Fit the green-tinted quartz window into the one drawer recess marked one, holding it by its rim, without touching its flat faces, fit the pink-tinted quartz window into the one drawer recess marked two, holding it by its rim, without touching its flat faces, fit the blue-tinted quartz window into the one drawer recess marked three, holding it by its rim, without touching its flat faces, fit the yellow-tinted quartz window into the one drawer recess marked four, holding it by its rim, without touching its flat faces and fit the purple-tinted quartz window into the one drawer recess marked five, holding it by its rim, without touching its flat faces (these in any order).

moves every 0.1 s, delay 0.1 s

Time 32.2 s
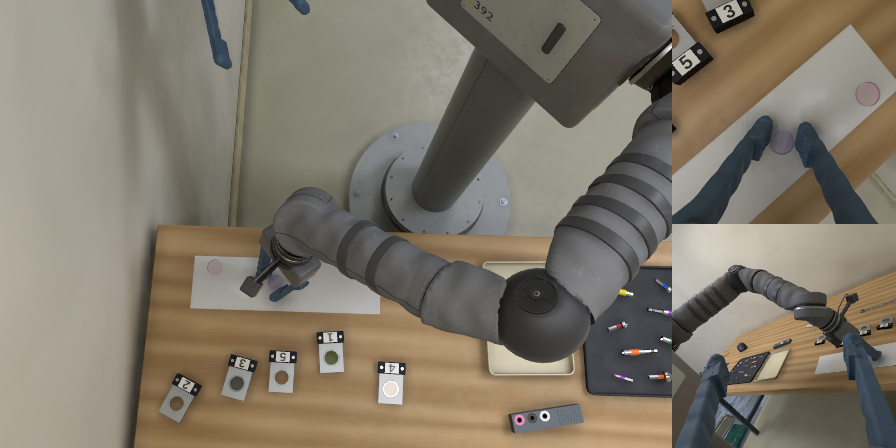C576 R474674359546507411417539460124e494731442 L471747281471593477437500578026e553646261

L500510500
hold
hold
L500510500500500500496
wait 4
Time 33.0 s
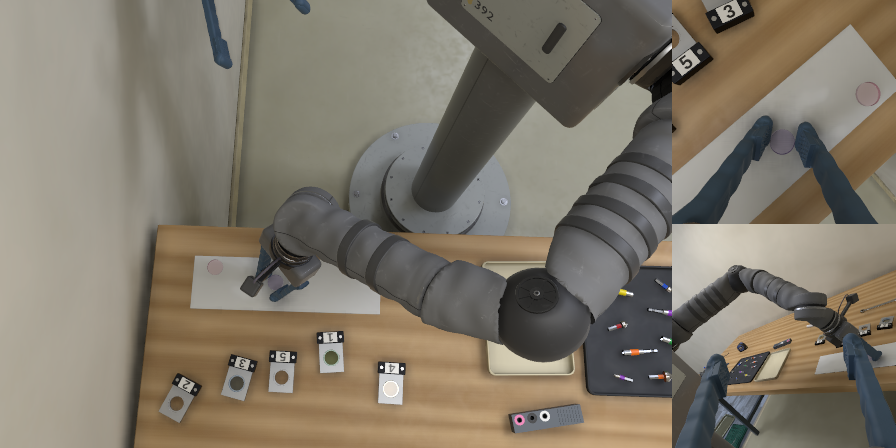C576 R474674359546507411417539460124e494731443 L471748281471593477437500578026e553646261

hold
L500508500
L500501500
L500492499
L501487494499499500500
L502482486498497502500
L503484474497493503500
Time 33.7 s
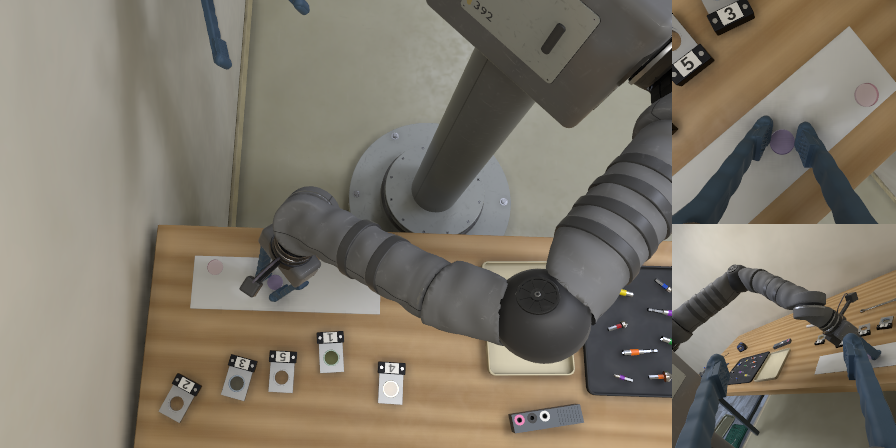C576 R473674359546507411417539460124e494731443 L471744279471593476436500577025e554644260

L504486462495490504500
L505489449493487506500
L507491441492485507500e514493490
L508495435491483508500
